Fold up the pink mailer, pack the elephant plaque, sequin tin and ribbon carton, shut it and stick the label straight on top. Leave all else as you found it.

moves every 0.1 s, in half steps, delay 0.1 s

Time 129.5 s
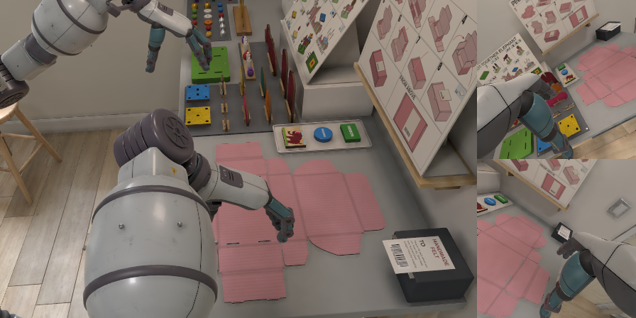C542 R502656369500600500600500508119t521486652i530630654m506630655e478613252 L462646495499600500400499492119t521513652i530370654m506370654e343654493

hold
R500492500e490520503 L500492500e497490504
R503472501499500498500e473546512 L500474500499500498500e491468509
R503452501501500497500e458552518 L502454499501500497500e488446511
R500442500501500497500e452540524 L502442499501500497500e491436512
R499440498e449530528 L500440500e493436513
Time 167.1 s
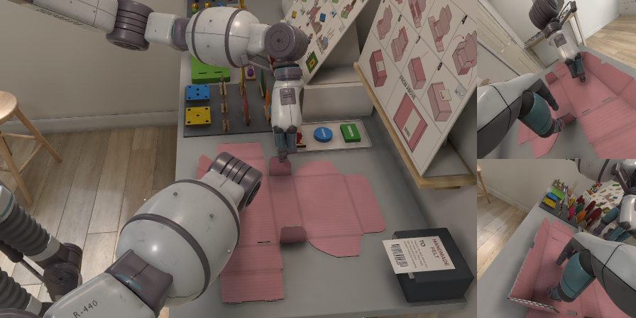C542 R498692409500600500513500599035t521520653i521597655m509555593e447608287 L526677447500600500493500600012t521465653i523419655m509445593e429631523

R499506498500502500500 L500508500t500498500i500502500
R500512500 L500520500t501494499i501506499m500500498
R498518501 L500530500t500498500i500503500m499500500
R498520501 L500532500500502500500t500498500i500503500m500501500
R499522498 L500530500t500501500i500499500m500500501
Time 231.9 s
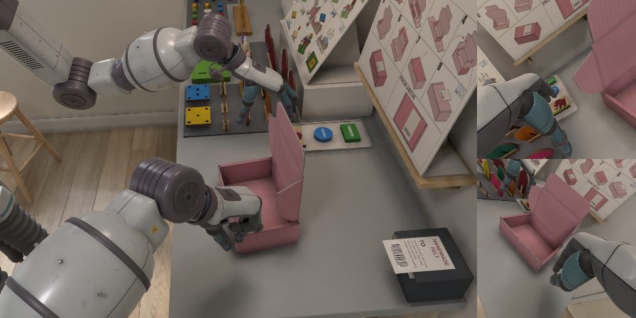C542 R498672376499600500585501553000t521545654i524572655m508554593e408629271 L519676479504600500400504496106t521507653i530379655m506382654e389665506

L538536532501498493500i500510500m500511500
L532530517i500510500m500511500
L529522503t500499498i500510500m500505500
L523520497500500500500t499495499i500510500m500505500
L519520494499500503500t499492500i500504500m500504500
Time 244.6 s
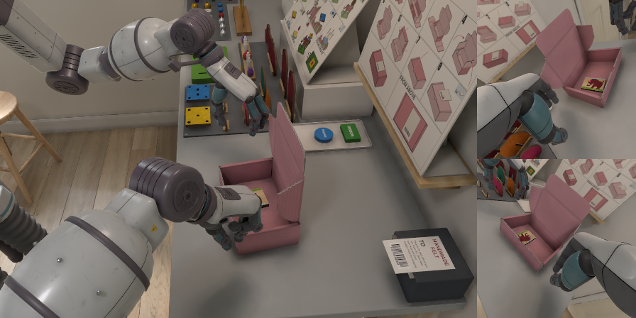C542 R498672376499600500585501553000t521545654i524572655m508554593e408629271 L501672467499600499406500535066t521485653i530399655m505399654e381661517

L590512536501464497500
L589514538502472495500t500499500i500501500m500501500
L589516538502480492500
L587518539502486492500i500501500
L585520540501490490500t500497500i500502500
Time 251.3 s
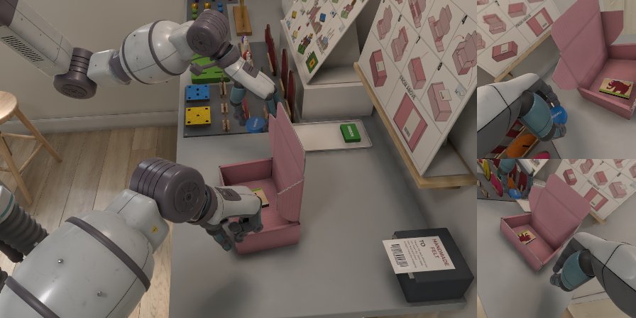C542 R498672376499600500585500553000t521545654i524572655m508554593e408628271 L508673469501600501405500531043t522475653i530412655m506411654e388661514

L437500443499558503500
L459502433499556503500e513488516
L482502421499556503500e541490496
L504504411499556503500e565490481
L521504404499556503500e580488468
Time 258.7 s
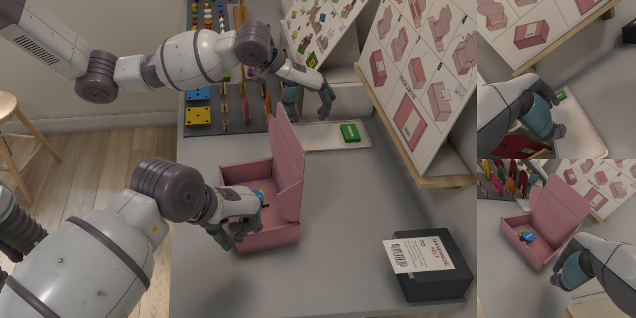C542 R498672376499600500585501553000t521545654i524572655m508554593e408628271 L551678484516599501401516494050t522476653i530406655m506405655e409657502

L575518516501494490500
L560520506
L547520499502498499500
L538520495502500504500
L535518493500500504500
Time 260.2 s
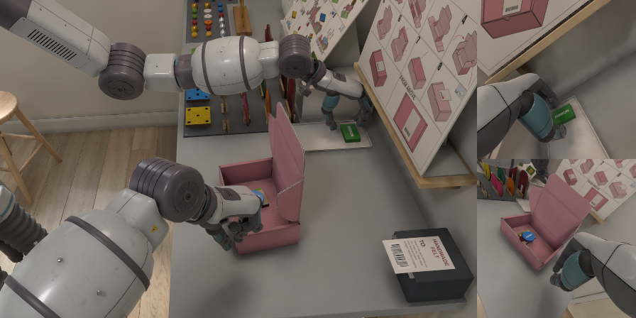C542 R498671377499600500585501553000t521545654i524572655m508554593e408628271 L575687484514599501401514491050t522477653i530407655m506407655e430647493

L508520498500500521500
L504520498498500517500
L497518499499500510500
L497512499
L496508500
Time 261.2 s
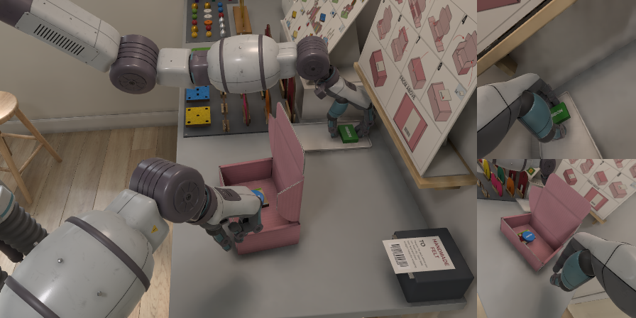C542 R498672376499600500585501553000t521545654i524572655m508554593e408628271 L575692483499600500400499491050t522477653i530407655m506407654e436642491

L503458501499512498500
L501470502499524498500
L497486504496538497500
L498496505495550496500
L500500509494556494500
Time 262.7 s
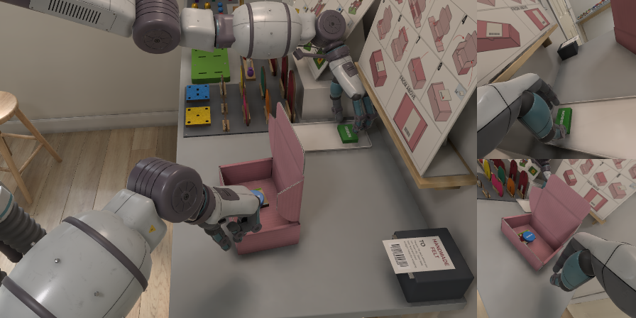C542 R497671376500600500585500553000t521545654i524572655m508554593e408628271 L576685485509599490447514584050t522477653i530407655m506407654e453618498

L497498495492522511500e573370467
R515502508 L511516508499498503500
hold
R505502502
hold
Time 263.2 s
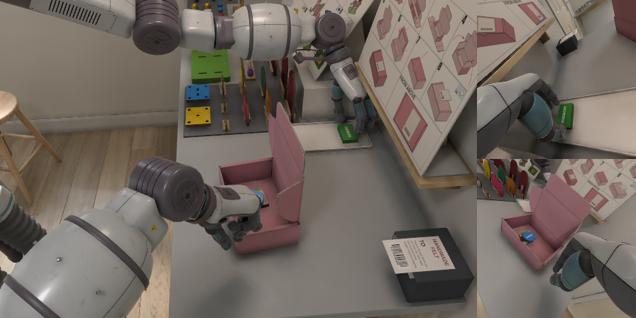C542 R498671377499600500585501553000t521545654i524572655m508554593e408628271 L577687487512599494447511584050t522477653i530407655m506407654e453618498

hold
L498506501500494500500
L490506499502488499500
L483500493498488501500
L482486492496488500500
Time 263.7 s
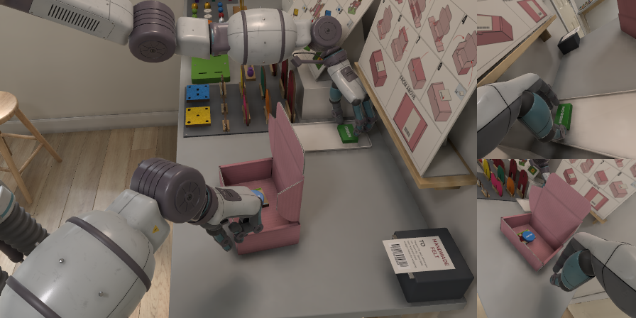C542 R498672377499600500585501553000t521545654i524572655m508554593e408629271 L576688486513599495442511581050t522477653i530407655m506407654e448624500

L478494489496484500500
L480502493497478499500
L486500496497472499500
L489500497497468499500
L489502497497466499500
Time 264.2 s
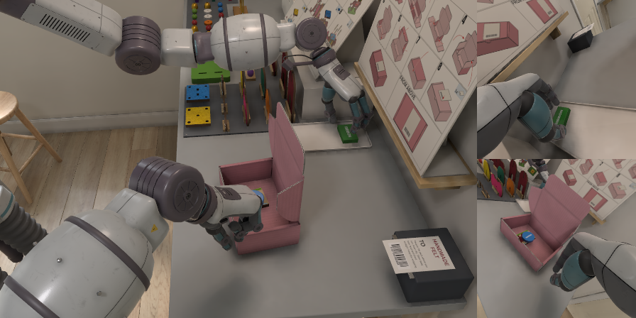C542 R498671376499600500585500553000t521545654i524572655m508554593e408628271 L572685484514599496427513567050t522477653i530407655m506407654e437635503

L488500495498466496500
L489498497498466496500
L491500496497466499500
L495500498497464499500
L496502502499464498500
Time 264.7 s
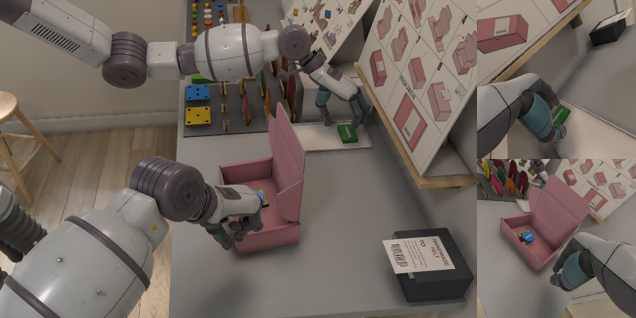C542 R498671377499600500585500553000t521545654i524572655m508554593e408628271 L569685483516599498410516540050t522477653i530407655m506407654e427645502

L498502505498466496500
L501502506498466496500
L502504504499464498500
L503504505499464498500
L503504505500466500500
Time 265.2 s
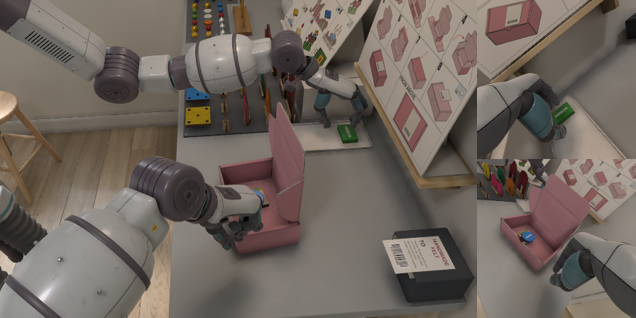C542 R498671377499600500585501553000t521545654i524572655m508554593e408628271 L570685485519598502402519504050t522477653i530407655m506407654e422653493

L501504506500470500500e499508478
L504500503502480499500e500500500
L504502503502492499500
L503502501e503494510
hold
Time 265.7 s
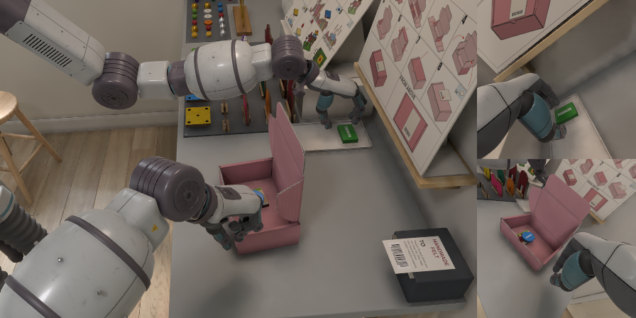C542 R498671377499600500585501553000t521545654i524572655m508554593e408628271 L570685486519598504403519489050t522477653i530407655m506407654e422653491

hold
hold
hold
hold
L509506488500500504500
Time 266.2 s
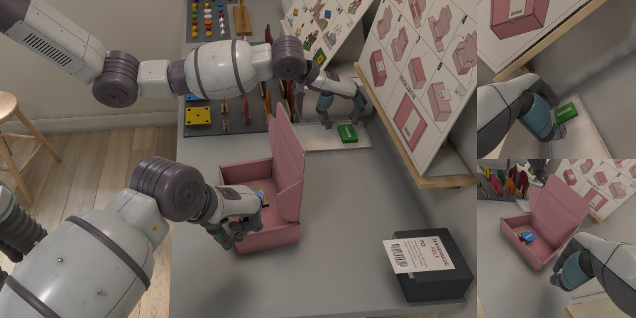C542 R498671377499600500585501553000t521545654i524572655m508554593e408628271 L571685486519598505402519489050t522477653i530407655m506407654e422653492

L518514479498498508500e530480497
L519518481499498514500e540468510
L514522492498498522500e544464506
L509522495498498522500e542468493
L504520498498500517500
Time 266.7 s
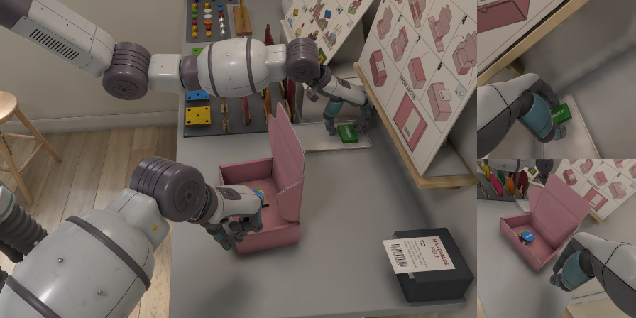C542 R498671377499600500585501553000t521545654i524572655m508554593e408628271 L574690482504600503401505487050t522477653i530407655m506407654e432645491

L497518499499500510500
L495518498498500505500
L496514500
hold
hold
Lt500499500i500502500m500501500
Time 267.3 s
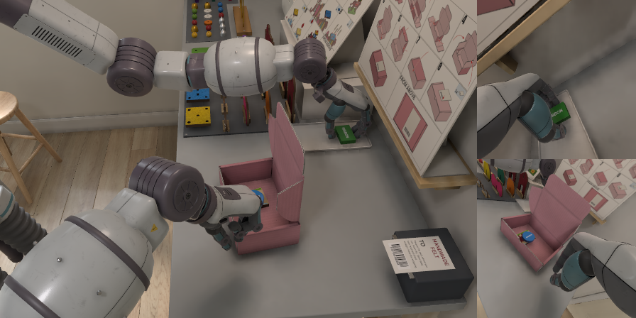C542 R498671377499600500585501553000t521545654i524572655m508554593e408628271 L573693482499600502401500487050t521477653i530407655m506407654e434644490

Lt500496500i500505500m500505500
hold
Lt500496500i500505500m500505500
Lt500496500i500505500m500505500
Lt500496500i500505500m500505500
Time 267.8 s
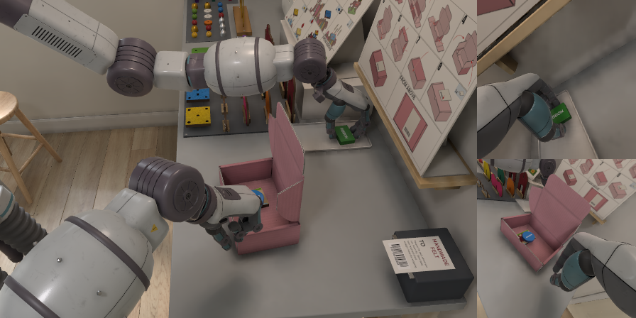C542 R498671376499600500585501553000t521545654i524572655m508554593e408628271 L573692482500600502401500487042t521475653i530411655m506413654e434644490

Lt500496500i500506500m500505500
Lt500501500i500502500m500499500
Lt500496499i500502499m500500499
Lt500492499i500504499m500502499
hold
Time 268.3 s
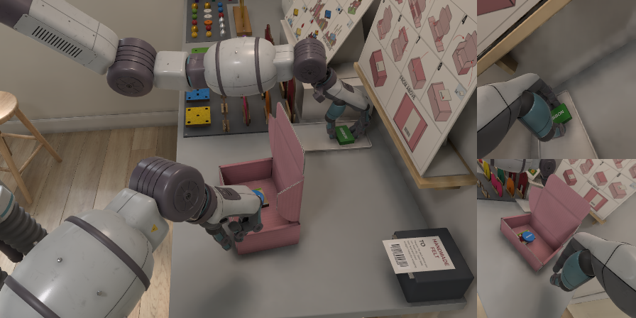C542 R498671376499600500585501553000t521545654i524572655m508554593e408628271 L573693482500600502401500487039t521474653i530413655m506415654e434644490

Li500505499
L498506501502500499500i500506499m500503499
L495496503502500495500
L489484501501500486500
L477470499503500476500
L464460492503500469500
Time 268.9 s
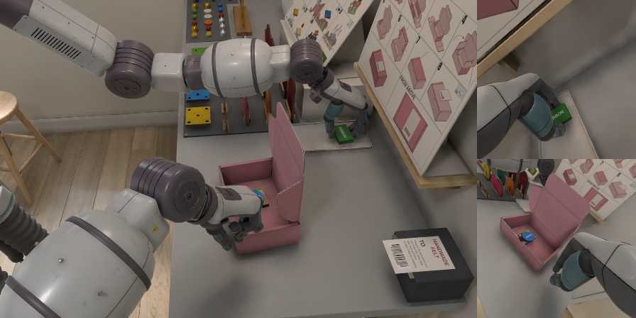C542 R498671377499600500585501553000t521545654i524572655m508554593e408628271 L572690482507600503401507487038t521473653i530415655m506415654e427649493

L448456487503500476500
L439456483
L435460481501504497500
L429470482500506504500
L420480486500510509500
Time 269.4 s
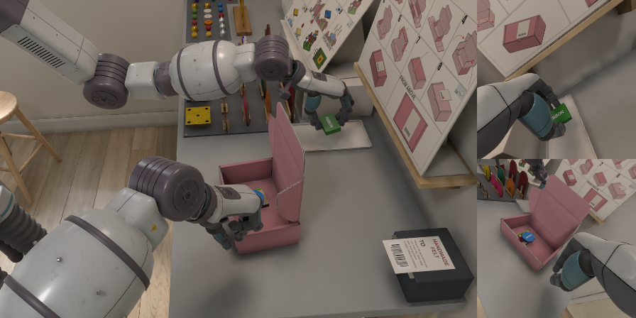C542 R498671376499600500585500553000t521545654i524572655m508554593e408628271 L557679478520598505403521489038t521473653i530415655m506415654e411658497

L414484488500512513500
L408488486500514516500
L407488487498516517500t501492499m500503500
L408490486498518517500
L407492484500520516500
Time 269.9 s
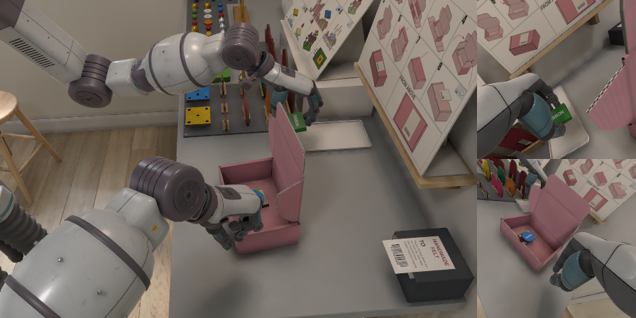C542 R498671377499600500585500553000t521545654i524572655m508554593e408628271 L533675475510599503400510501038t521473653i530415655m506416654e398661506

L409492479500526513500
L409494474499532512500
L410494469500540509500
L414494462501548506500
L425496454500552504500
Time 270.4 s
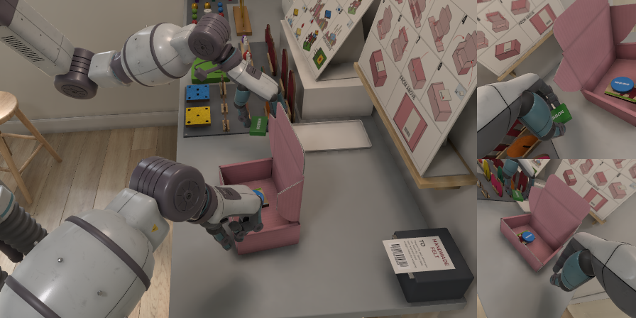C542 R498671377499600500585500553000t521545654i524572655m508554593e408628271 L509673467502600503405501530037t521473653i530415655m506416655e385660518

L439498446499552503500
L460500438497554504500
L479502427497554504500
L501502418498554501500
L515504410498554501500
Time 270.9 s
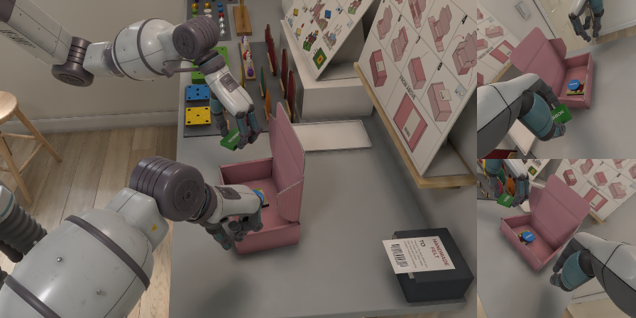C542 R498671377499600500585500553000t521545654i524572655m508554593e408628271 L497673453502600503426500568037t521473653i530415655m506416655e386656523

L525504407498550501500
L530506409498546501500
L536512410498538501500
L538514418498530501500
L523510449500518500500
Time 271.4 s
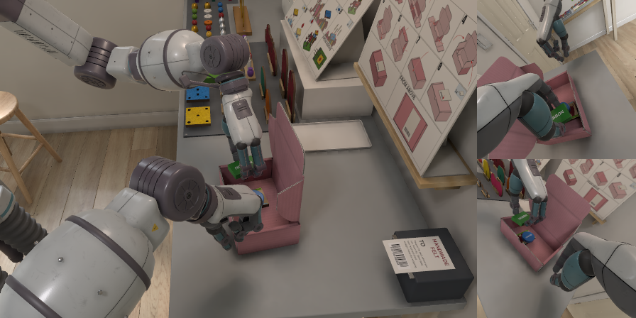C542 R498671377499600500585501553000t521545654i524572655m508554593e408628271 L503675429503600501462500593037t521473653i530415655m506416655e407654513

L508502482
hold
hold
hold
L500500500
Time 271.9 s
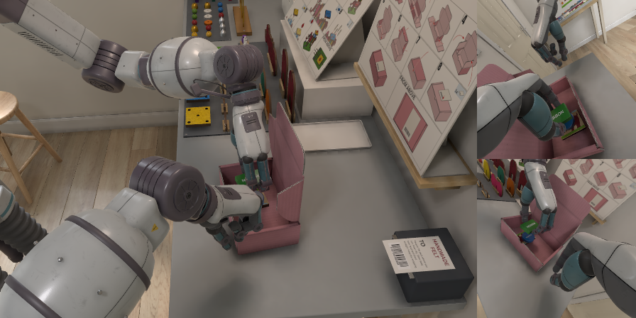C542 R498671377499600500585501553000t521545654i524572655m508554593e408628271 L506676423503600501470500595037t521473653i530415655m506416655e412653508

L501512497
L502534495e489512488
L502548495
L501544497
L502532499
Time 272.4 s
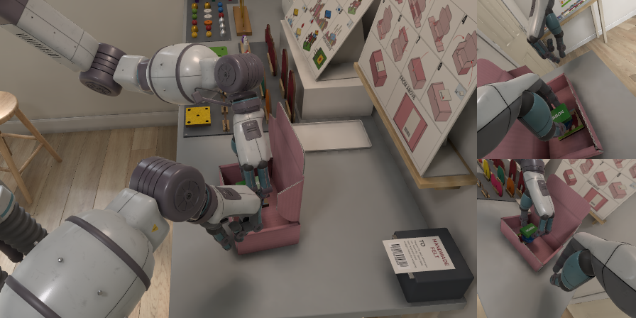C542 R498671377499600500585501553000t521545654i524572655m508554593e408628271 L507683422502600501470500595037t521473653i530415655m506416655e410655506

L500526500
L498518501
hold
hold
hold
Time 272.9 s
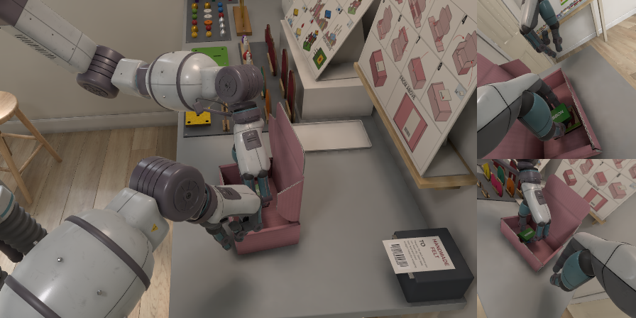C542 R498671376499600500585501553000t521545654i524572655m508554593e408628271 L507687422503600501470500595037t521473653i530415655m505416655e409656506

L501506502
L500500500
L500500500
hold
hold
L500500500
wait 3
Lt501495499i499503499m500502499
Lt500498500i500501500m500501500
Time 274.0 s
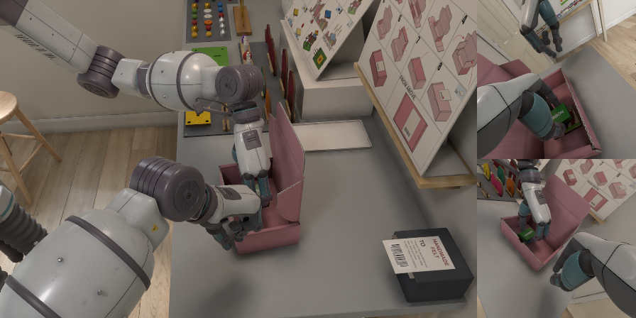C542 R498671377499600500585501553000t521545654i524572655m508554593e408628271 L507687422503600501470500595037t521473653i530415655m505416655e409656506

Lt500501500i500499500m500499500
hold
Lt500501500i500499500m500499500
Lt500501500i500499500m500499500
Lt500503500i500496500m500496500
Lt500506500i500493500m500489500
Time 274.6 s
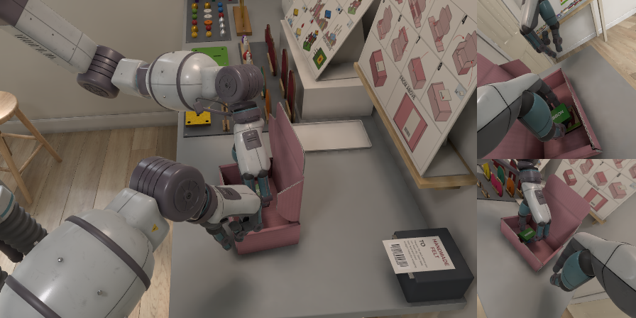C542 R498671377499600500585501553000t521545654i524572655m508554593e408628271 L507687422503600501470500595042t521475653i530412655m505414655e409656506

Lt500504500m500492500
Lt500501500
hold
hold
L500494500
L500472500
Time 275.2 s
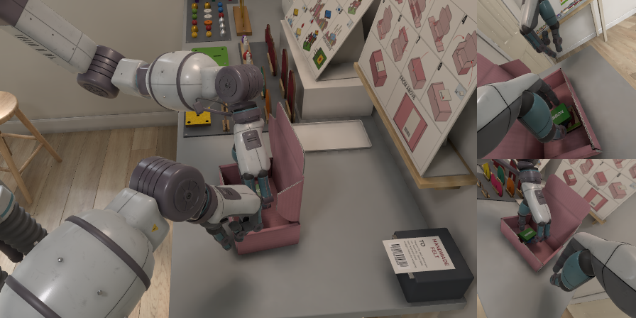C542 R498671377499600500585501553000t521545654i524572655m508554593e408628271 L507687422503600501470500595053t521479653i530406655m505405655e409656506

L499448503500498500500
L495440512500494500500
L487446523498490501500
L475458546498480501500
R500500504 L465468566500470500500t500501500i500499500m500499500
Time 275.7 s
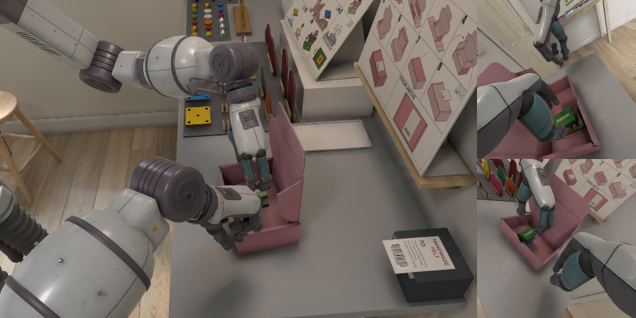C542 R498671376499600500585501553000t521545654i524572655m508554593e408628271 L504673427503600501461500592053t521479653i530406655m505405655e408654512

R499500514 L463476575501460502500i500498500
R496502527 L467478574500454500500i500499500e431512537
R495502537 L474480573500450500500t500504500i500496500m500496500e432514525
R494504544 L479482570501448502500t500501500i500499500m500499500
R496500548 L482480569500446500500t500504500i500496500m500496500
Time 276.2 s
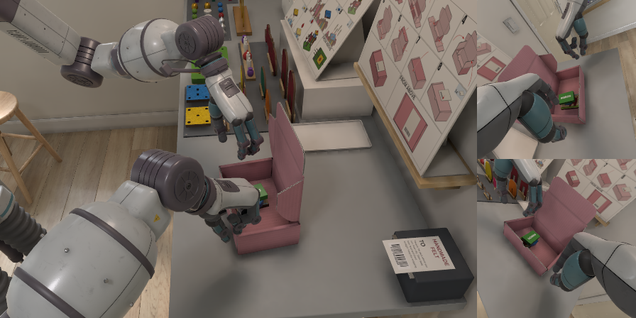C542 R497672384499600500585500553000t521545654i524572655m508554593e411633276 L496667447502600501426500567058t521481653i530403655m505402655e390656521

R497504549499500498500 L484482568500446500500t500501500i500499500m500499500
R504506550 L490480562503446501500t500504500i500496500m500496500
R514508551 L502480554503444501500t500501500i500499500m501499500
R535514552497500499500 L519482540503444501500t500504500i500496500m501496500
R548522551495500498500 L535482527503446501500t500501500i500499500m500499500
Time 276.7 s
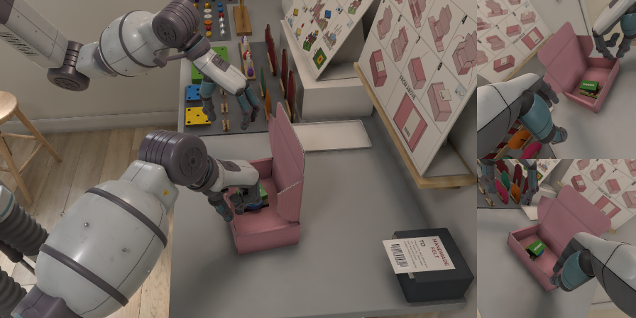C542 R499673396500600500585500553000t521545654i524572655m508554593e416638285 L494662462501600502404500527064t521484653i530400655m506399655e382659521

R552538545493500499500 L548482517502452499500t500504500i500496500m500496500
R543554534490498503500 L552486513502460499500t500507500i500493500m500494500
R531566520488500507500 L549492507503470501500t500510500i500491500m500491500
R521566509489500508500 L543492500503480501500
R511554503492500507500 L531496486500490500500
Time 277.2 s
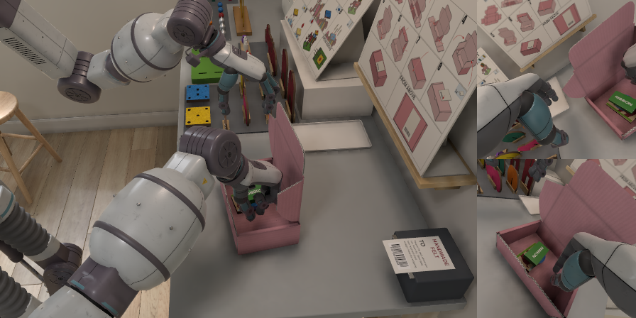C542 R510686405496599491585508553000t521545654i524572655m508554593e425643301 L506659466499600502401500490082t521493654i530390655m506391655e392662510

R507536501496500505500 L518500474502496499500
R505526502 L510500467
R504520500498500501500 L507502467
R502524499 L506504465
R502530499497500504500 L506504469
